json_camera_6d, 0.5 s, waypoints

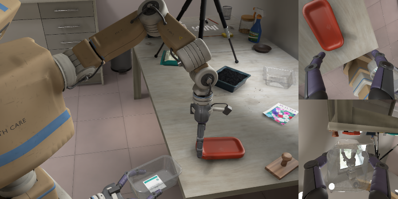R 0 251 806, 84 -24 48, -53 -48 70, 69, tips 0 -44 146, 0 41 146. L 174 133 883, 8 87 49, -25 50 -83, 124, tips 0 70 146, 0 -70 146. Camera 719, 0 -83 -57
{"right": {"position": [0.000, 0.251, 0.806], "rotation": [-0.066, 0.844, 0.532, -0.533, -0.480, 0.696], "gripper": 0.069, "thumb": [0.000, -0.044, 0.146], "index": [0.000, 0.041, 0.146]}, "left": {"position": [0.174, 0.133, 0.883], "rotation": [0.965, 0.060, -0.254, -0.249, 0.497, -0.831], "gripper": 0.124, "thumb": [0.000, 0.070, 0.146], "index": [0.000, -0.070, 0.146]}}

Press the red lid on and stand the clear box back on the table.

{"right": {"position": [0.000, 0.251, 0.806], "rotation": [-0.065, 0.844, 0.532, -0.534, -0.480, 0.696], "gripper": 0.055, "thumb": [0.000, -0.011, 0.138], "index": [0.000, -0.007, 0.129]}, "left": {"position": [0.246, 0.133, 0.953], "rotation": [0.999, -0.023, 0.040, 0.046, 0.561, -0.827], "gripper": 0.125, "thumb": [0.000, 0.070, 0.146], "index": [0.000, -0.070, 0.146]}}
